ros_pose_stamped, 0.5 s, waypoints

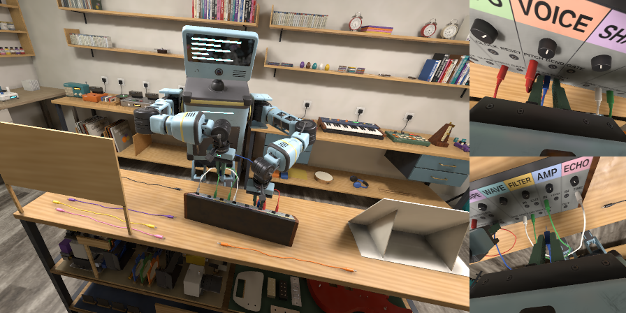R 428 19 211, -16 5 -99, -35 -94 1, 11. L 491 192 85, -16 8 -98, -34 -94 -2, 19. Base. Camera 1229 -35 719, -87 12 -47, 9 99 8
right_pose: {position: {x: 0.4280, y: 0.0195, z: 0.2110}, orientation: {x: -0.980, y: 0.180, z: 0.085, w: 0.011}}
right_gripper: {position: 0.0110}
left_pose: {position: {x: 0.4911, y: 0.1916, z: 0.0854}, orientation: {x: -0.982, y: 0.168, z: 0.087, w: 0.025}}
left_gripper: {position: 0.0189}
base: {forward: 0.0000, left: 0.0000, turn_left: 0.000}

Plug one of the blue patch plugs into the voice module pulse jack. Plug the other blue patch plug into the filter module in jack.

right_pose: {position: {x: 0.4274, y: 0.0197, z: 0.2116}, orientation: {x: -0.980, y: 0.180, z: 0.084, w: 0.011}}
right_gripper: {position: 0.0000}
left_pose: {position: {x: 0.4850, y: 0.1944, z: 0.1175}, orientation: {x: -0.982, y: 0.168, z: 0.083, w: 0.023}}
